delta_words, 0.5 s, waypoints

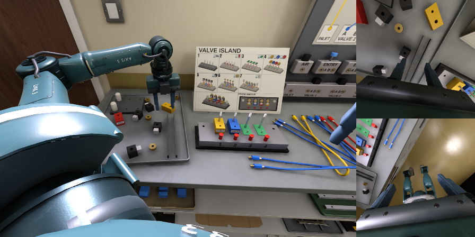R 264 149 101, 0 100 0, 70 0 -72, 110. L -51 336 479, 1 100 1, 98 -1 21, 48. Base. Head 46 40. Camera 1355, 0 64 77, 100 0 0

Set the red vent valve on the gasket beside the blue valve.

R right 0 L left 197 down 41 away 37 ccw 11 B500500500 E499500
